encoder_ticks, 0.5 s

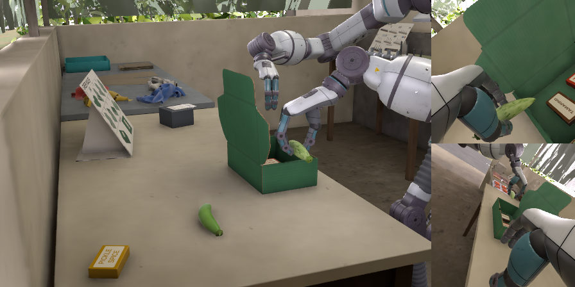R joints 30 62 -15 114 96 -63 -48, 558 -296 929, 6 16 -98, 33 93 18, 68, tips 22 13 153, 30 102 155, 6 102 155. L joints 52 43 -39 115 29 -73 38, 710 188 919, 10 -1 -99, -98 16 -11, 25, tips 21 -33 153, 30 -79 155, 6 -79 154. Torso joints 501. Base. Camera 1290 1265 1285, -30 -91 -28, -95 32 -3
2389,2755,1872,3347,3144,1334,1502,68,22,13,153,30,102,155,6,102,155,2636,2542,1608,3354,2379,1219,2479,25,21,-33,153,30,-79,155,6,-79,154,501,0,0,2048

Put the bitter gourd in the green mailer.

2387,2755,1872,3347,3145,1335,1500,68,22,13,154,30,102,155,6,103,154,2659,2373,1521,3345,2157,1106,2614,10,23,-51,149,30,-65,151,6,-74,152,502,0,0,2048
